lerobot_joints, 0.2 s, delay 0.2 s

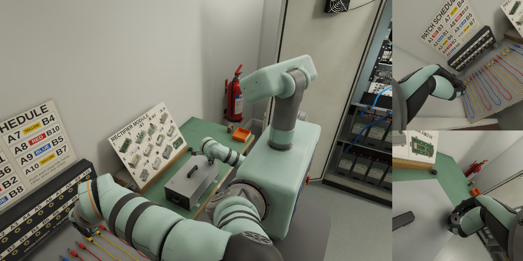R joints 7 7 -18 116 36 -157 144, 361 -253 118, 1 0 -100, 30 -95 0, 20, tips 12 24 104, 20 57 105, 5 56 104. L joints 48 145 -47 129 131 -50 35, 299 442 463, 0 0 -100, -99 -17 0, 0, tips 13 -35 104, 20 -41 105, 5 -41 105. Torso joints 414. Base. Camera -121 598 995, 46 -69 -57, -85 -53 -4
{"right_j1.pos": 6.9, "right_j2.pos": 7.4, "right_j3.pos": -17.6, "right_j4.pos": 115.6, "right_j5.pos": 36.2, "right_j6.pos": -156.7, "right_j7.pos": 144.1, "right_grip.pos": 25, "right_thumb_x.pos": 12.0, "right_thumb_y.pos": 23.6, "right_thumb_z.pos": 103.7, "right_index_x.pos": 20.4, "right_index_y.pos": 57.0, "right_index_z.pos": 104.8, "right_middle_x.pos": 4.7, "right_middle_y.pos": 56.2, "right_middle_z.pos": 104.5, "left_j1.pos": 48.5, "left_j2.pos": 144.9, "left_j3.pos": -47.1, "left_j4.pos": 128.6, "left_j5.pos": 130.8, "left_j6.pos": -50.4, "left_j7.pos": 35.2, "left_grip.pos": 0, "left_thumb_x.pos": 12.6, "left_thumb_y.pos": -35.5, "left_thumb_z.pos": 104.0, "left_index_x.pos": 20.2, "left_index_y.pos": -41.5, "left_index_z.pos": 105.1, "left_middle_x.pos": 5.0, "left_middle_y.pos": -41.3, "left_middle_z.pos": 105.0, "t1.pos": 414.1, "forward.pos": 0.0, "left.pos": 0.0, "turn_left.pos": 0.0}

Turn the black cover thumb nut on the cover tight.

{"right_j1.pos": 7.0, "right_j2.pos": 7.4, "right_j3.pos": -17.6, "right_j4.pos": 115.5, "right_j5.pos": 36.4, "right_j6.pos": -156.7, "right_j7.pos": 143.9, "right_grip.pos": 44, "right_thumb_x.pos": 11.7, "right_thumb_y.pos": 14.7, "right_thumb_z.pos": 103.9, "right_index_x.pos": 20.5, "right_index_y.pos": 63.4, "right_index_z.pos": 104.9, "right_middle_x.pos": 4.6, "right_middle_y.pos": 63.9, "right_middle_z.pos": 104.6, "left_j1.pos": 48.5, "left_j2.pos": 144.9, "left_j3.pos": -47.1, "left_j4.pos": 128.6, "left_j5.pos": 130.8, "left_j6.pos": -50.4, "left_j7.pos": 35.2, "left_grip.pos": 0, "left_thumb_x.pos": 12.8, "left_thumb_y.pos": -39.1, "left_thumb_z.pos": 102.8, "left_index_x.pos": 19.6, "left_index_y.pos": -39.8, "left_index_z.pos": 104.5, "left_middle_x.pos": 5.5, "left_middle_y.pos": -39.7, "left_middle_z.pos": 104.9, "t1.pos": 414.2, "forward.pos": 0.0, "left.pos": 0.0, "turn_left.pos": 0.0}
